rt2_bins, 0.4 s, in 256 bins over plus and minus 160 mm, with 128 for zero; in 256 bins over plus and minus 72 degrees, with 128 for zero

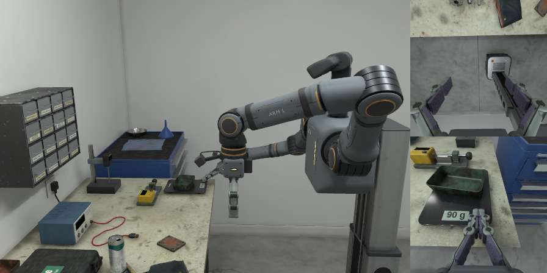R 550 -611 37, 82 0 -57, 0 -100 0, 0. L 401 337 339, 0 0 -100, 0 -100 0, 106. Camera 407 1204 767, 7 -96 -26, -100 -7 -2

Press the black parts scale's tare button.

0 130 142 164 128 129 134 255 128 127 128 128 128 128 0
